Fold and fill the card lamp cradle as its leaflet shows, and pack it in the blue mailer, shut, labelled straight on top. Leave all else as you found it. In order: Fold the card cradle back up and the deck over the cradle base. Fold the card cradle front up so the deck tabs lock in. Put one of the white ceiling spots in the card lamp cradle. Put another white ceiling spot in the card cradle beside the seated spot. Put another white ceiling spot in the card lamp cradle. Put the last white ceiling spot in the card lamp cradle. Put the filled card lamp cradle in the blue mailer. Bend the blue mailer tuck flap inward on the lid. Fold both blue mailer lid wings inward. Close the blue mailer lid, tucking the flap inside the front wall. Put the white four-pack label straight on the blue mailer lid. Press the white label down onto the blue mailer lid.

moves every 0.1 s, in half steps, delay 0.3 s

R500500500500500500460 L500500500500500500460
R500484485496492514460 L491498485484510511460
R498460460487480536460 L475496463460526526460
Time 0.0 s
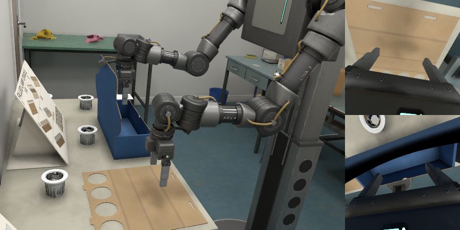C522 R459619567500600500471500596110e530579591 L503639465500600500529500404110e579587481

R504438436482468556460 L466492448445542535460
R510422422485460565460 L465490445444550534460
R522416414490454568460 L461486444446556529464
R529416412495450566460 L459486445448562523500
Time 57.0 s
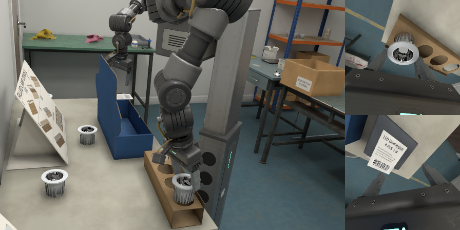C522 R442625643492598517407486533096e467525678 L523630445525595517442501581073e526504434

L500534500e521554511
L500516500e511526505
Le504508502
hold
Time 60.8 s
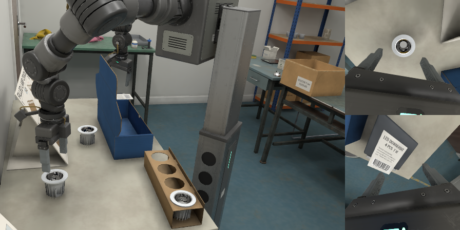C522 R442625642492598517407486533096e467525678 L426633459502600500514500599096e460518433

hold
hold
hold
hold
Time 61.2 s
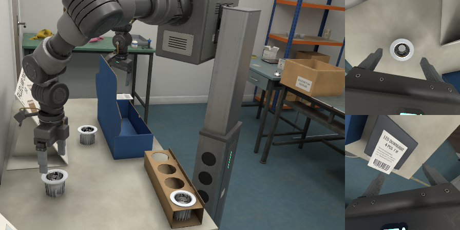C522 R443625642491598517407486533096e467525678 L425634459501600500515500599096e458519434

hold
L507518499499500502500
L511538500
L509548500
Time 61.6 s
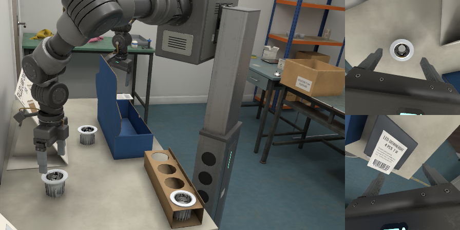C522 R442625642492598517407486533096e467525678 L425634459501600500515500599096e458519434

L503544499
L500536500
L502526501
hold
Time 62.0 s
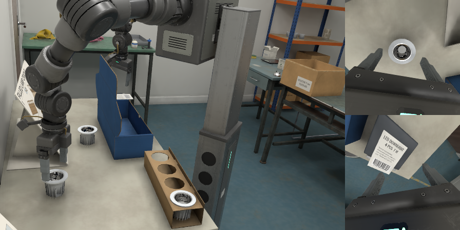C522 R442625642492598517407486533096e467525678 L426641459500600500515500599096e455521435

hold
L500500500
L500500500500502500494
hold
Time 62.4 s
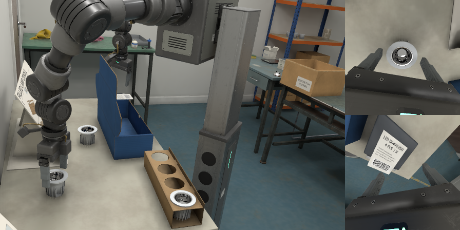C522 R442625642492598517407486533096e467525678 L426646459500600500515500599096e451524437

hold
L500500500500500500494
hold
L500500500500500500494
hold
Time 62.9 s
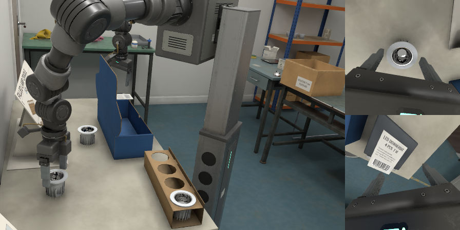C522 R442625642492598517407486533096e467525678 L426646459500600500516500599090e451524437

L500498500500500500494
hold
L500500500500500500494
hold
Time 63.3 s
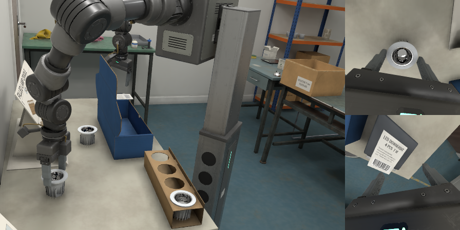C522 R442625642492598517407486533096e467525678 L426646459500600500516500599078e451524437

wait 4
L502498501
hold
L502498501
hold
hold
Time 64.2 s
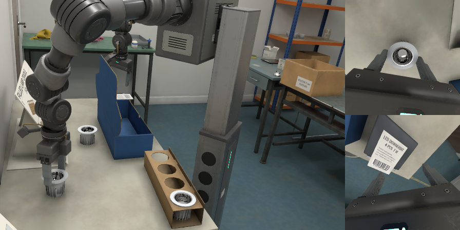C522 R442625642492598517407486533096e467525678 L426646459500600500516500599073e451524437

R509504543490502502500 L500470500
R516508588481504505500 L504440502503498499500
R521510616476504505500 L521412511509494493500
R525510618475504507500 L542402525515490485500e565468476
R525510613475504507500 L559406530520488480500e571472476
R521510612475504507500 L565414531521486476500
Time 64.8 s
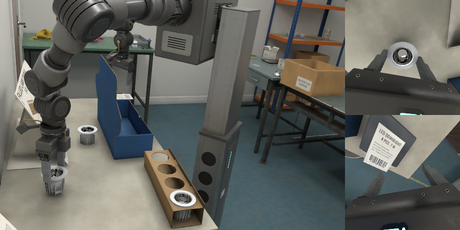C522 R443626650491599512407487535096e473525689 L426641458500600500516499599073e455521435

R517508606476504505500e605506579 L570422530521488476500
R518508608476504505500e597502564 L571420533520488478500
R519508611476504505500e591504551 L570416535520488478500
R520508614475506507500e583506540 L566418533520488478500
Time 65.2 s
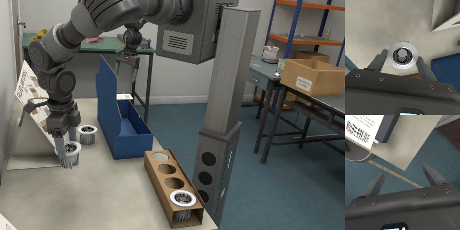C522 R448628673487599495409490539096e495527713 L437622464511599513507486599073e469514430

R520506614475506507500e568508530 L543444521513492484500
R519510611476504505500 L518480510
R518508610476504505500
R515508607478504506500
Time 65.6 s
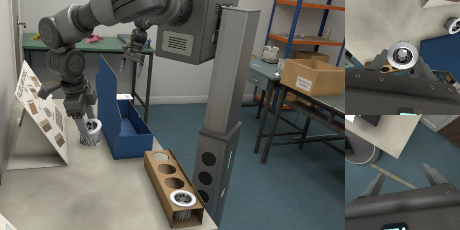C522 R452629696483596479410494544097e513528724 L450605470523593527496473596073e481508429

R517508606478506506500 L498500499
R517506597481504505500
R512502562488504503500
R503500523495502502500
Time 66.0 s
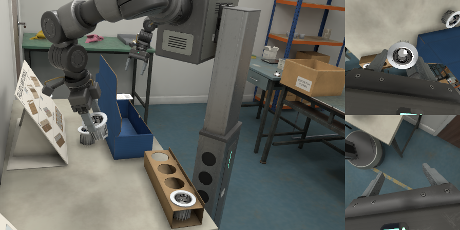C522 R455631718479591464412498547096e520531726 L452603472526592530494471595073e482508429

hold
hold
R500498500
hold
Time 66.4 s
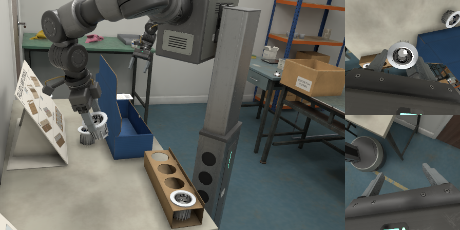C522 R458632731476586455413501549096e517536724 L452603472526592530494471595073e482507429

hold
R499500502
R499498502
hold
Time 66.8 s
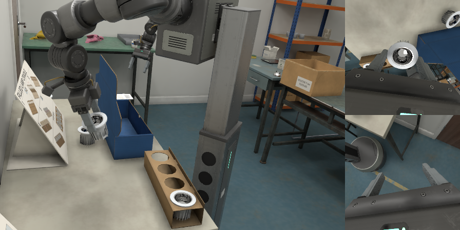C522 R458632731476586455413501549096e517536724 L452603472526592530494471595073e482507429

hold
hold
hold
B500500505
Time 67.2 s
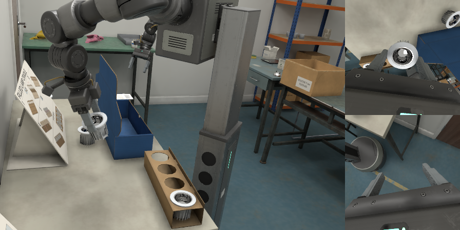C522 R458632731476586456413501549096e517536724 L452603471526592530494471595073e482507429

B500500515
B500500527
R497500497 L502500496502498501500 B500500537
B500500546
B500500555
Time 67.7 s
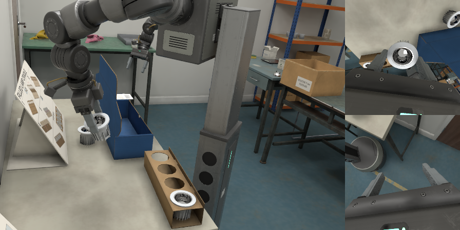C522 R453632729477586455412501547097e515536724 L455603469525592531491471595073e485508428

L502500501 B500500562
R498500499 B500500568
L503500499 B499500573
R499498497500498500500 B499500576
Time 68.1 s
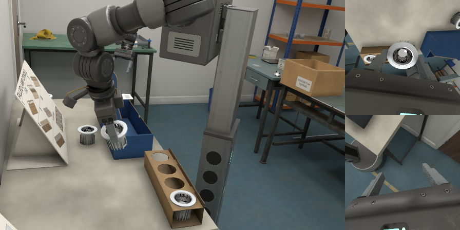C522 R430632714484586452406501533097e494536719 L471603458520592535476470592073e505507422

B499500579
B499500579
B499500578
B499500576
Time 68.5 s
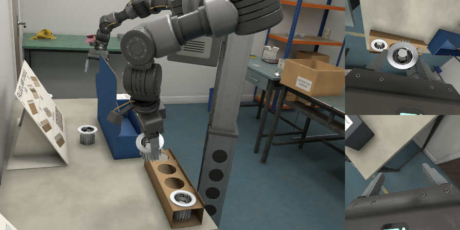C522 R401632687495586449401501510097e462536706 L499603446511592538456470585073e539507418

B498500571
B498501565
R501500503 B499501561
B499501553
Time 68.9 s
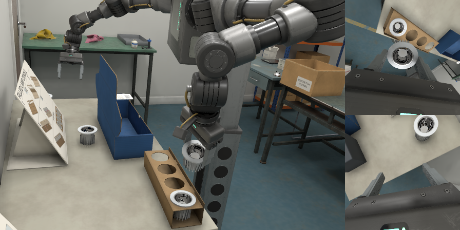C522 R378632651507586450401501487097e432536684 L529603440502592540438470572073e575507423

B499501543
L497498501 B499501533
R500500504 L497498501 B499501523
R500500504500502500500 B499501511
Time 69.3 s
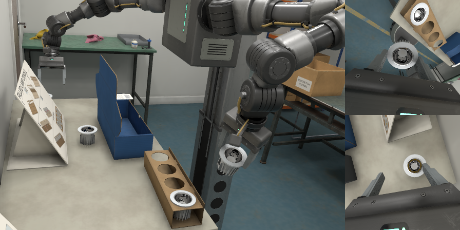C522 R367632623516586452405501470097e414536663 L552603441495592540426470560073e602507432

R500500504 L497500501
hold
hold
R500500500
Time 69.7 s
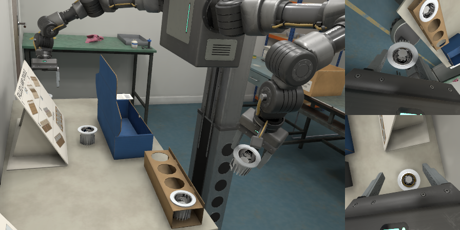C522 R364632613518586453406501465096e408536654 L560603442493592539423470556073e612507437

hold
hold
R493502510494528499500 L461516479496518509500 B500500500
R487506520489556500500 L422534458492536518500
R482508527487572501500 L398544453488550523500
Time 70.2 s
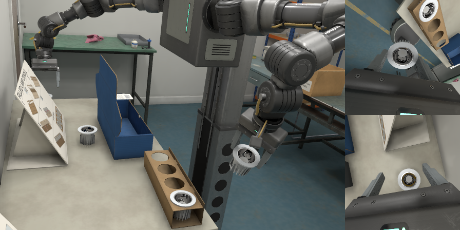C522 R364632613518586453406501465096e408536654 L559603442493592539423470556073e612507437

R480506522487570501500 L393542464486558527500
R487502516491546500500 L391534481487562525500
R494498508496520500500 L388528493490564524500
L387524505489566519500
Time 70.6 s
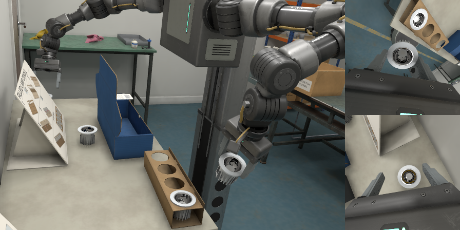C522 R362633616503583445400500495097e414539668 L547609435492593537440466572073e602512428

L388522517489568515500
R501502498 L398520534486568511500
R502502501 L414520552482568512500
L450524574474564509500e407534483
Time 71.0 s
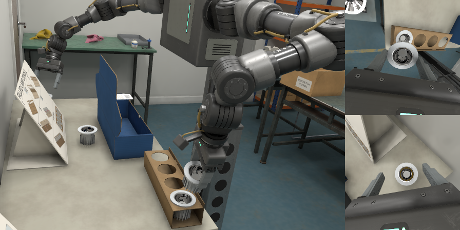C522 R361633618490581442401500516096e419542675 L525615433492594533483466592073e583520418

L484528587471558507500e420530489
L507522575475542507500e441526496
L518516554483526504500e461522498
L522512536488514502500e473518501
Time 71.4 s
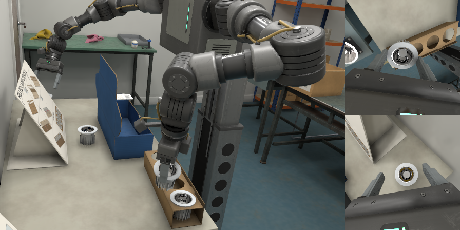C522 R360633618491581442401500516096e419542675 L508620443499597523529478593073e562529412

L520510528491510500500e475516502
L518508523494506499500e480512502
L518506523494506499500
L525508528491506500500
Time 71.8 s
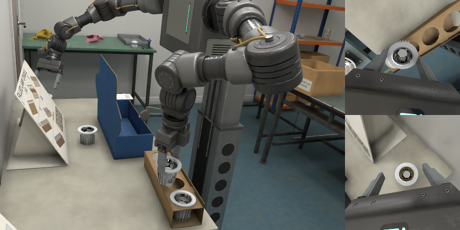C522 R361633618491581442401500516096e419542675 L510624455500600509550493586073e552534411

L528510532489508500500e457522503
L518506523e463514504
L507502509e482504501
L502500501500500500500
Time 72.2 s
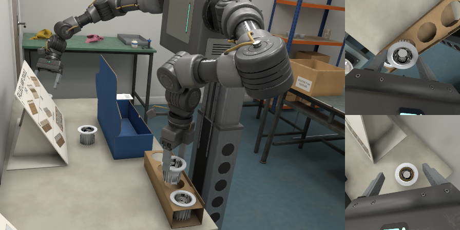C522 R361633618491581442401500516096e419542675 L514625460500600503554497584073e548537412

hold
hold
hold
hold
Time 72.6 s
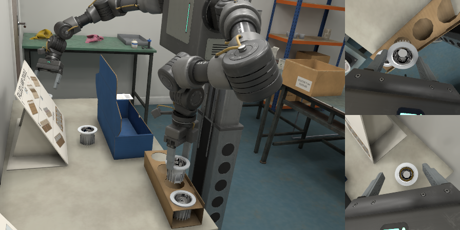C522 R361633618491581442401500516096e419542675 L516626463500600500556500583073e543538412

R501500498
hold
hold
hold
R495522502 L499526502e494510504
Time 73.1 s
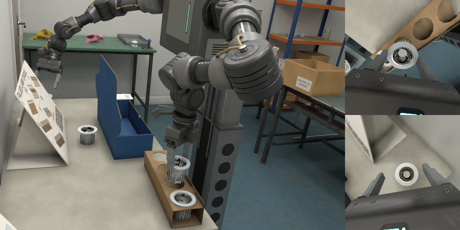C522 R361633618491581442401500516096e419542675 L516626463500600500556500583073e544538412

R489542504 L499552502499500502500e498522506
R492552503 L499566502
R495546502 L497562503
R502536501 L499550502
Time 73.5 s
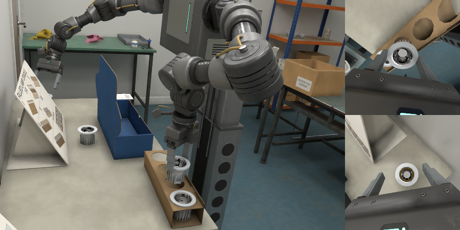C522 R360634618491581442401500516096e419542674 L517628463500600500556500583073e543539412

R500526500 L502534501
R500514500 L503516499
R500506500
L500500500498500499500
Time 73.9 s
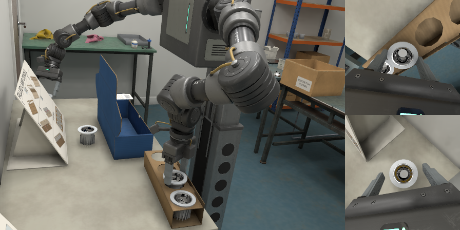C522 R359644618491581442401500516096e418549669 L516641463500600500556500583073e543546414

R500500500500500500494 L500500500498500499511
hold
hold
R502498501500500500494
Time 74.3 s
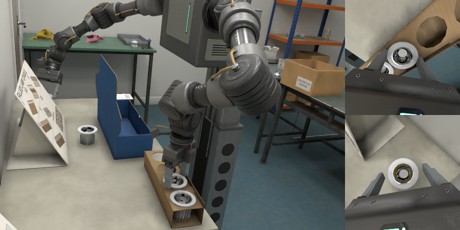C522 R359646619491581442401500516096e418550668 L516643463499600500556501583073e544547414

hold
R500500500500500500494
hold
R500500500500500500494
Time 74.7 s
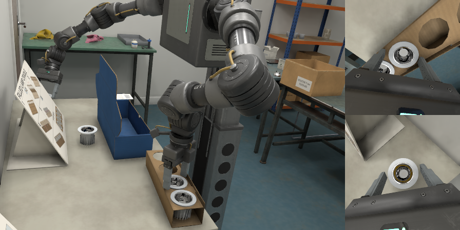C522 R359646619491581442401500516084e418550668 L516643463500600499556501583084e543547414

hold
R500498500500500500494
hold
hold
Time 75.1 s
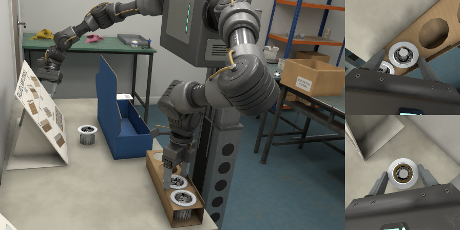C522 R359646619491581442401500516074e418550668 L516643463500600499556501583084e543547414

hold
R500500500
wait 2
R502470501 L499476502
R506442502 L491454500502498501512
R526426520498510495500e524444565 L454462491501490507500
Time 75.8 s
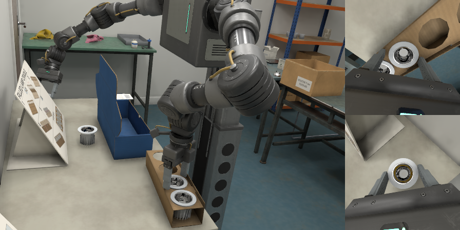C522 R359646619491581442401500516074e418550668 L516643463500600499556501583084e543547414

R554432537498520490500e546446590 L415484480502482512500
R572444551495530491500e571454607 L388498477504476515500
R580458552493534497500 L380498480506474516500
R584468552491534500500 L379498487508470517500
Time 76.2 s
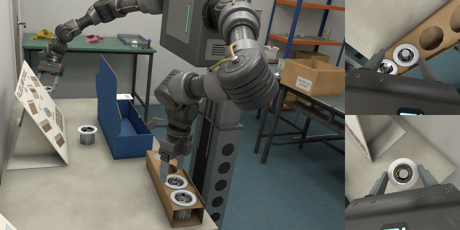C522 R363635621490581442402502520074e420544675 L510637462497600500553502585091e542544413

R587472551491532500500 L380496496508466517500
R590472550492530499500 L379496506513462515500
R589472547494526498500 L384494521518460514500
R592472544497524497500 L390490542524456510500e437510519
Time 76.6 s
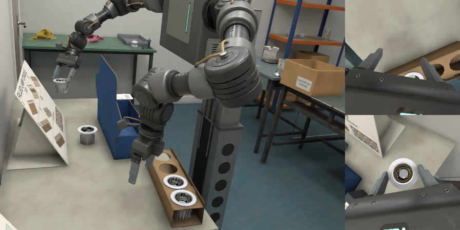C522 R379627631478579443409505542074e436536696 L486636459486599503535502594096e535543414

R591472542499520497500 L400484559528452506500
R594470539501518498500 L412478577530450500500
R596470535504516500500 L426476590533450495500
R599472532506516501500e576450526 L438474602534452491500
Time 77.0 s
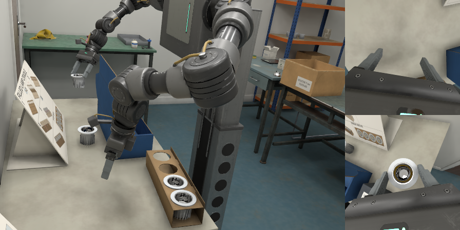C522 R397621641468578446419508558074e453527709 L463635464476597510506491599096e524546417

R598472530507514503500 L446472605536452487500
R597472527509512504500 L454472606535454480500
R594474525509510504500 L456474612535454476500
R561482516506506502500 L457478614534454471500
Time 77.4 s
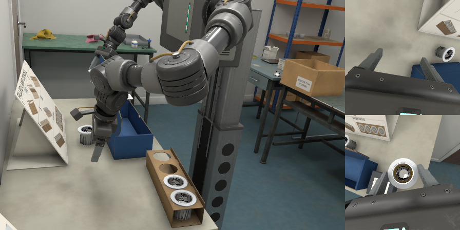C522 R416615648462579452427505568074e468516716 L449630483475594524472469591096e510549423

R524494506 L458484611531454468500
L460492611529454463500
L462502612527456457500e429522578
L468514613525456452500e432524586
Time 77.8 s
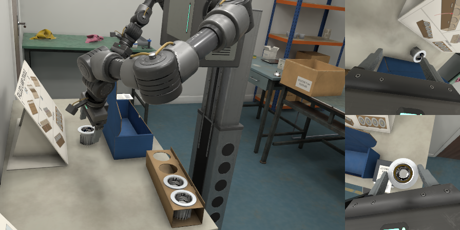C522 R431611652457580459431500572074e481507718 L440625505481590539439458567096e496553432

L476524610521458448500
L484538607516458444500
L491542596511464446500
L496532564507478464500
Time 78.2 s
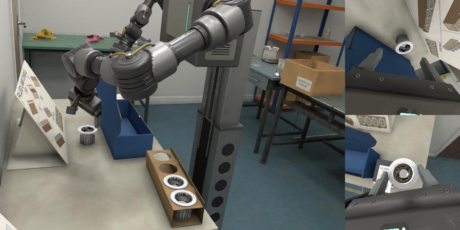C522 R431611652457581459431500572074e480507718 L432626528494586551411472537096e482558448

L498512525502490486500
L500502500501498498500
hold
hold
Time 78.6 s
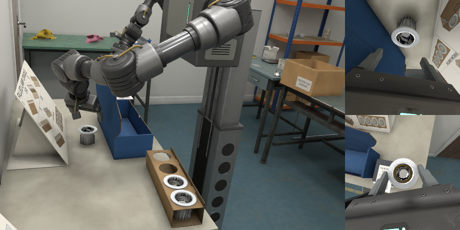C522 R431611653458581459431500572074e481507718 L430633544509581557401500516096e472564468

hold
L498522499
L500542500
L501550498
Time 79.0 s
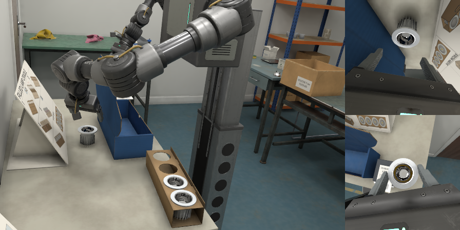C522 R431611652457581459431500572074e480507718 L431633544509581558401500516096e472564468

L499544497
L499534497
L500526500
L500514500
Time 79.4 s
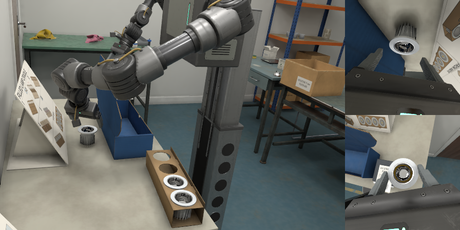C522 R431611652457581459431500572074e480507718 L430641544509581558401500516096e472566470

hold
hold
L502498501500500500494
hold
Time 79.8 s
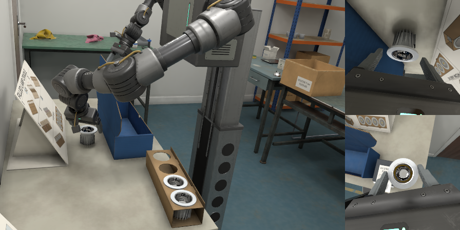C522 R431611652457581459431500572074e480507718 L430645544509581558401500516096e472569472

hold
L500500500500500500494
hold
L500500500500500500494
hold
